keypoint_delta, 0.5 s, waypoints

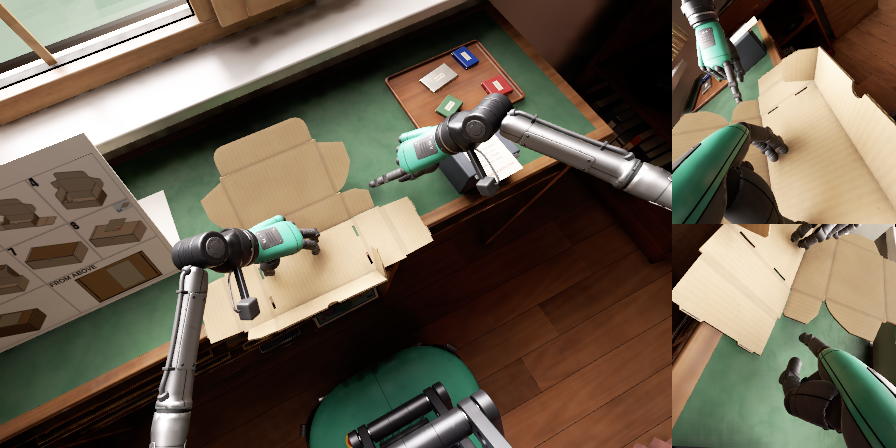R 138 678 384, 14 93 33, -96 21 -16, 0, tips 32 83 87, 27 144 97, 5 40 64, -10 37 59, -21 38 54. L -116 680 193, 1 100 1, -85 1 -52, 77, tips 14 0 124, 23 -92 125, 6 -90 124, -10 -41 64, -22 -39 59. Base. Camera 1476, -4 93 36, 100 5 0

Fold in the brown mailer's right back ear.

R480497481504500494505501494i501501499m500499500r500500500l500500500 L500511499496499494504501499t501499500i501500500m500498500l500500500 B500500500
